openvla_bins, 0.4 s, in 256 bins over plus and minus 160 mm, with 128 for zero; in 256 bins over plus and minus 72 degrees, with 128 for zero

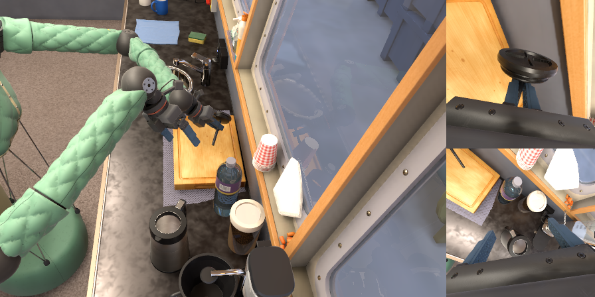R -117 -27 1064, 44 64 63, 74 14 -65, 101. L -16 -84 1497, 67 46 59, 68 -4 -74, 10. Camera 1199, 7 -68 -73

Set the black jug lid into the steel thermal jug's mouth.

126 111 163 108 92 90 234 105 148 66 154 189 152 0
